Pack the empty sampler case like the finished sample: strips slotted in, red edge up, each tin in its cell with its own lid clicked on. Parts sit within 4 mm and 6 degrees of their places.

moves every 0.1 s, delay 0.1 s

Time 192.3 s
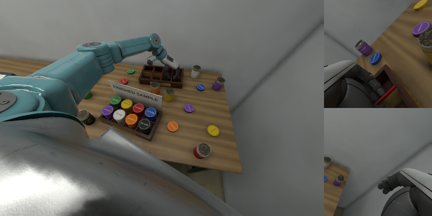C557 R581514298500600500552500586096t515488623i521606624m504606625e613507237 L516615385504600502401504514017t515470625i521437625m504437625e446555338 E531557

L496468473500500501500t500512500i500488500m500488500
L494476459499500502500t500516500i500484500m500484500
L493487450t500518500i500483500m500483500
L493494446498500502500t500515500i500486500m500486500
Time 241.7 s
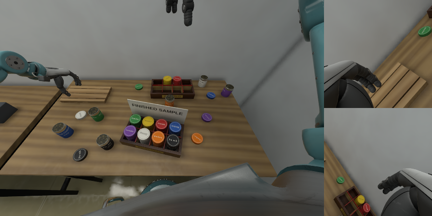C551 R504516335500600500469500595096t515488623i521606624m504606625e572509319 L380593348500600500493500400064t515493625i522413625m504414625e380541253 E482552

hold
hold
hold
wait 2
R493508496500498500500t500502501i500498501m500498500e500500500
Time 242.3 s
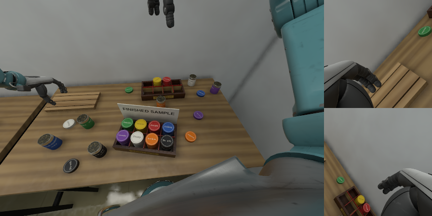C551 R500516335500600500465500594096t515488623i521606624m504606625e568509322 L376594344500600500497500400064t515493625i522413625m504414625e379541248 E480551

R486517491500495500500t500507501i500493501m500492500e501498499
R478526485500493500500t500511501i500489501m500488500e502494497
R472532481500491500500t500512500i500487500m500488500e499493497
R469536480500490500500t500506500i500496500m500499500e491499501
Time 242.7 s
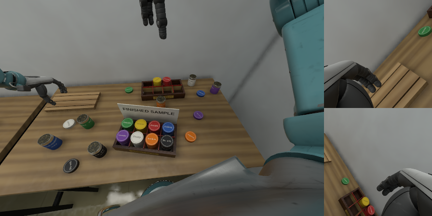C551 R493524330500600500458500591084t515497624i521596626m504597625e568507321 L376594344500600500497500400064t515493625i522413625m504414625e379541248 E480551

R468537479500489500500t500510501i500495501m500497500
R468538479499489501500t500503500i500498500
R468538479499489501500t500503500i500497500m500495500
R468538479500490501500i500498499m500495500
